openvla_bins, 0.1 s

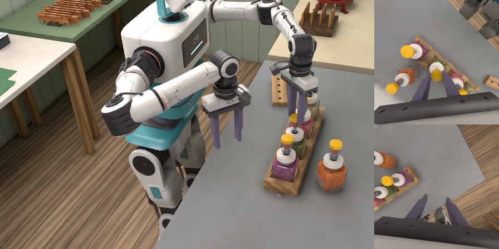R 120 46 1343, 8 79 61, -91 31 -28, 60. L 358 -29 1487, 8 79 60, -42 -52 74, 37. Base. Camera 1096, -8 -79 -61

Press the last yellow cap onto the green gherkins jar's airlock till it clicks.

128 128 128 128 128 128 119 128 130 130 128 128 128 1 128 128 128
